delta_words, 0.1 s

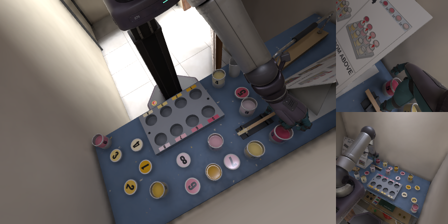R 251 603 215, 2 100 -2, 78 -3 -62, 88, tips 15 -5 124, 24 98 125, 7 99 125, -10 40 66, -22 39 59. Base. Camera 697, -23 88 41, 97 25 0

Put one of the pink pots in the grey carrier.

R left 2 up 12 near 33 tipaway 1 ccw 19 tipleft 1 close 1t500500500i500500500m500500500r500500500l500500500 B500500500
